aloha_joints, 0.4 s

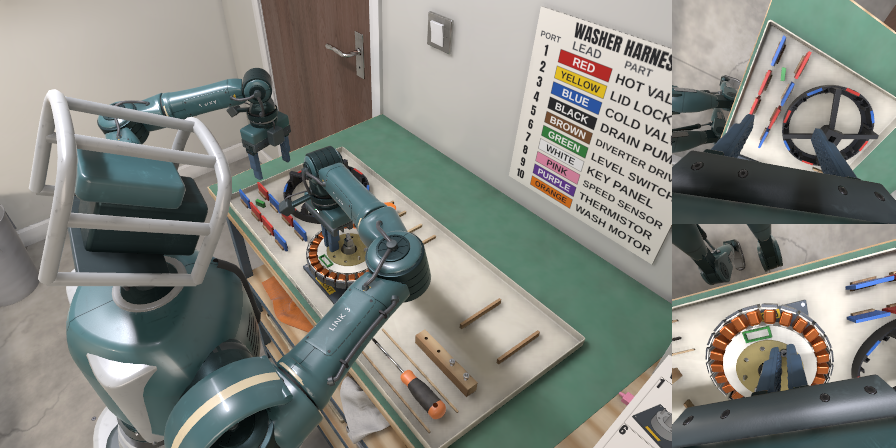R joints 101 -11 -94 73 -78 87 84, 400 145 97, 0 1 -100, 0 100 1, 10. L joints 133 75 -122 103 -77 98 130, 404 409 153, -1 -1 -100, 97 25 -1, 80. Torso joints 336. Base. Camera 19 -561 878, 36 65 -67, 83 -55 -7
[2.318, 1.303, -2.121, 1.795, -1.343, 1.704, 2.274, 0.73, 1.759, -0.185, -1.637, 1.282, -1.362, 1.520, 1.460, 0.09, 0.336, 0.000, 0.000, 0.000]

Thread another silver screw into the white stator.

[2.319, 1.303, -2.121, 1.795, -1.343, 1.704, 2.273, 0.73, 1.803, -0.196, -1.690, 1.270, -1.295, 1.479, 2.417, 0.00, 0.336, 0.000, 0.000, 0.000]
